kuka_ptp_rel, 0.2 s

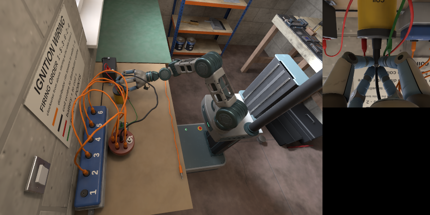R joints -57 112 48 93 -55 -17 -87, 683 -165 996, 97 -2 -25, 19 71 68, 14, tips 0 -19 156, 19 0 156, 0 14 158, -14 0 159. Torso joints 580. Base. Camera 638 478 1715, -20 -53 -83, -98 15 14

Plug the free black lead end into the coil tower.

PTP_REL {A1 0.18, A2 -0.32, A3 0.40, A4 -0.19, A5 0.22, A6 0.04, A7 -0.08}
GRIP(0.0)
